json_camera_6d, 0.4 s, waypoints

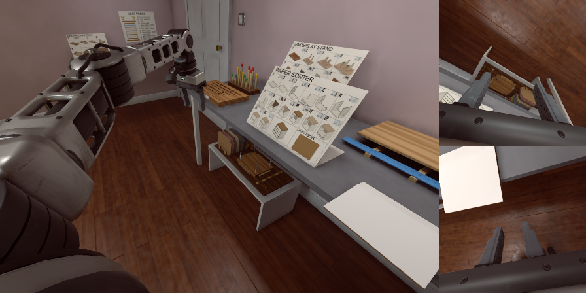R 373 218 223, 24 55 80, 54 61 -58, 30. L -92 -152 685, 11 74 67, -78 -35 51, 70. Base. Head 39 35. Camera 1227, 0 -82 -58
{"right": {"position": [0.373, 0.218, 0.223], "rotation": [0.810, -0.567, 0.153, 0.537, 0.609, -0.584], "gripper": 0.030}, "left": {"position": [-0.092, -0.152, 0.685], "rotation": [-0.612, 0.580, -0.538, -0.784, -0.351, 0.512], "gripper": 0.070}, "base": [0.000, 0.000, 0.000], "head": [0.679, 0.613]}

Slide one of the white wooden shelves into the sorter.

{"right": {"position": [0.349, 0.224, 0.281], "rotation": [0.924, -0.346, -0.162, 0.220, 0.830, -0.513], "gripper": 0.030}, "left": {"position": [-0.092, -0.152, 0.685], "rotation": [-0.612, 0.580, -0.538, -0.784, -0.350, 0.513], "gripper": 0.070}, "base": [0.000, 0.000, 0.000], "head": [0.677, 0.613]}
